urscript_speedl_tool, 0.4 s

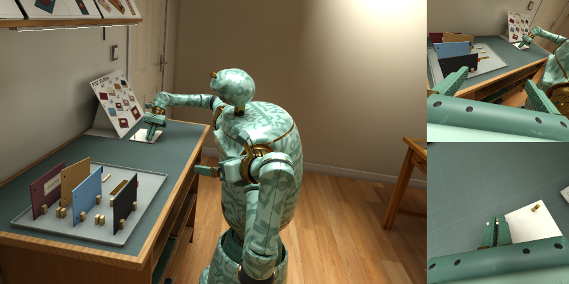R -252 605 1506, -20 79 -57, -94 0 33, 5. L 48 387 816, -63 32 71, 75 -1 66, 110. Base. Camera 632, 4 37 93, 99 -11 0

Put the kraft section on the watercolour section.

speedl(in_tool([0.025, -0.012, 0.011, 0.00, 0.00, 0.00]), a=5) # right
rq_move(255) # right
speedl(in_tool([0.000, 0.000, 0.000, 0.00, 0.00, 0.00]), a=5) # left
rq_move(0) # left
set_base([0.000, 0.000, 0.000])
